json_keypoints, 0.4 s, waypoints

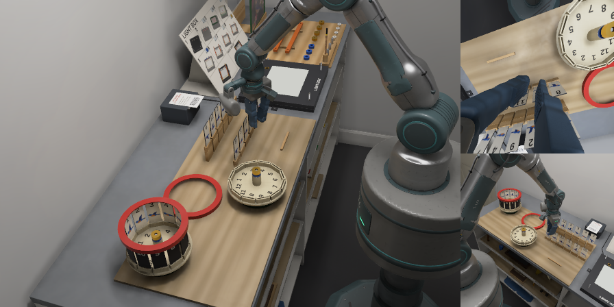R 473 -284 162, 0 0 -100, 79 62 0, 16. Base. Camera 455 1032 1175, 6 -75 -65, -100 -2 -7
{"arm": {"points": [472.5, -284.2, 282.5, 458.4, -295.3, 162.5, 486.6, -273.1, 162.5]}, "base": [0.0, 0.0, 0.000]}

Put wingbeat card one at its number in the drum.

{"arm": {"points": [470.0, -360.8, 288.2, 470.5, -379.2, 168.3, 469.8, -343.3, 168.1]}, "base": [0.0, -0.1, 0.000]}
